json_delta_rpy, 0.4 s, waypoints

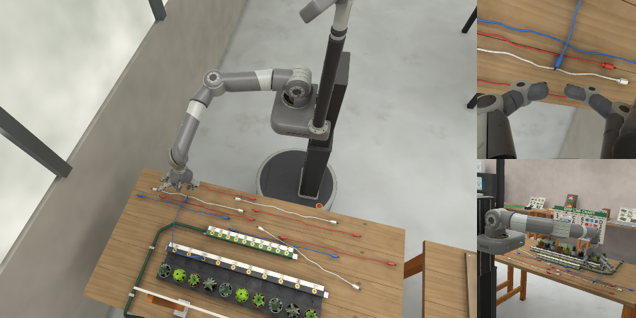R 555 478 116, 9 14 -99, 98 14 11, 21, tips 0 -23 158, 30 125 157, 0 21 160, -30 124 157. Base. Camera -3 1033 1547, 19 -47 -86, -97 -23 -9

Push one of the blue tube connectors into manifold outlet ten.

{"arm": {"position": {"x": 17.7, "y": 20.6, "z": -58.0}, "rotation": {"roll": -7.5, "pitch": 4.6, "yaw": 4.9}, "thumb": {"thumb_x": 0.0, "thumb_y": -0.6, "thumb_z": -0.7}, "index": {"index_x": 0.0, "index_y": -0.6, "index_z": 0.4}, "middle": {"middle_x": 0.0, "middle_y": -0.6, "middle_z": -0.7}, "ring": {"ring_x": 0.0, "ring_y": 0.2, "ring_z": -0.2}}, "base": {"forward": 0.3, "left": 0.0, "turn_left": 0.0}}
